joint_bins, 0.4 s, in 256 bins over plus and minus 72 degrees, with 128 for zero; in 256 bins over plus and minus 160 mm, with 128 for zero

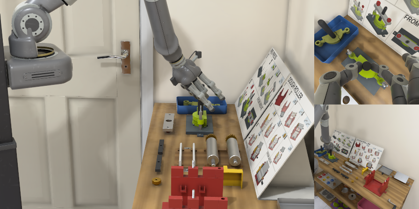R joints 11 47 15 114 19 -18 65, 692 48 929, 56 9 -82, 18 -98 2, 15, tips 0 -21 175, 30 95 176, 0 18 177, -30 94 177. Torso joints 886. Base. Camera -260 -1647 1551, 39 86 -32, 91 -41 0

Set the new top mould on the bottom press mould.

128 128 128 128 128 128 128 31 128 113 133 128 128 128 128 150 137 128 128 128 128 128 128 128
